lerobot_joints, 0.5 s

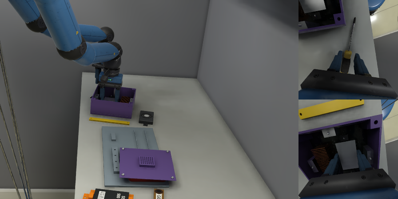R joints -28 26 54 0 -80 -20, 523 21 33, 1 0 -100, -75 66 -1, 51. L joints -3 28 54 0 -82 32, 592 186 49, 0 0 -100, -49 87 0, 38. Torso joints 842. Base. Camera -377 -1256 735, 61 69 -40, 78 -62 11
{"right_j1.pos": -28.3, "right_j2.pos": 26.3, "right_j3.pos": 54.0, "right_j4.pos": -0.3, "right_j5.pos": -80.0, "right_j6.pos": -19.9, "right_grip.pos": 54, "left_j1.pos": -3.4, "left_j2.pos": 27.9, "left_j3.pos": 54.4, "left_j4.pos": -0.2, "left_j5.pos": -82.2, "left_j6.pos": 32.4, "left_grip.pos": 40, "t1.pos": 841.8, "forward.pos": 0.0, "left.pos": 0.0, "turn_left.pos": 0.0}

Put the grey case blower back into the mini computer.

{"right_j1.pos": -28.2, "right_j2.pos": 24.9, "right_j3.pos": 61.0, "right_j4.pos": -0.3, "right_j5.pos": -85.8, "right_j6.pos": -20.1, "right_grip.pos": 70, "left_j1.pos": -3.4, "left_j2.pos": 27.9, "left_j3.pos": 54.3, "left_j4.pos": -0.2, "left_j5.pos": -82.1, "left_j6.pos": 32.4, "left_grip.pos": 40, "t1.pos": 841.9, "forward.pos": 0.0, "left.pos": 0.0, "turn_left.pos": 0.0}
